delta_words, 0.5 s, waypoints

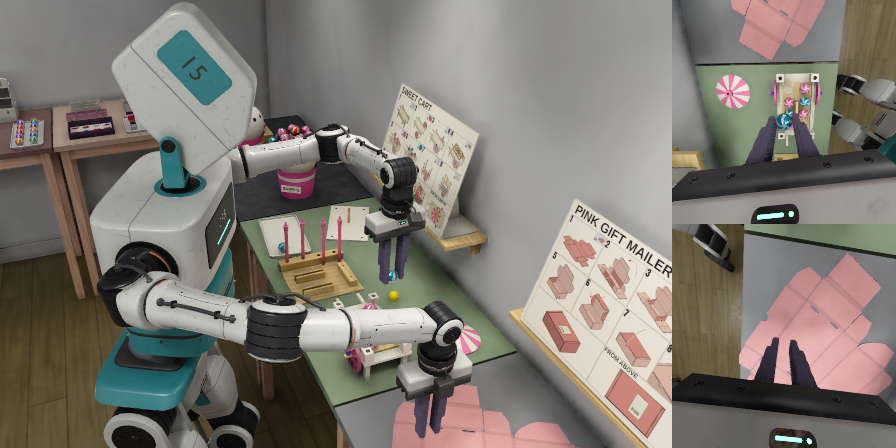R 185 946 811, 0 100 0, 93 0 36, 20. L 134 825 1139, 0 100 1, -87 0 -49, 30. Base. Camera 1054, 0 52 85, 100 -1 0

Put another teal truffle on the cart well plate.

R right 0 L right 1 down 86 near 42 tipnear 1 cw 7 close 1 B500500500
